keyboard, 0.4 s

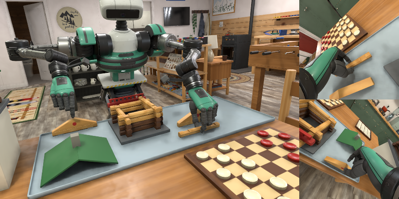R -304 258 669, 1 100 0, 40 0 -91, 14, tips 15 27 124, 15 67 126, 6 44 74, -10 40 66, -21 39 60. L 155 318 607, 0 100 0, -40 0 91, 6, tips 15 -31 124, 16 -60 126, 6 -44 73, -10 -40 65, -21 -39 59. Base. Camera 340, -2 32 95, 100 6 0

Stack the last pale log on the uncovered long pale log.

L> a2 r34 w1 x6 thumb 0 -1 0 index 0 2 0 middle 0 0 -2 ring 0 0 -2 little 1 0 -3
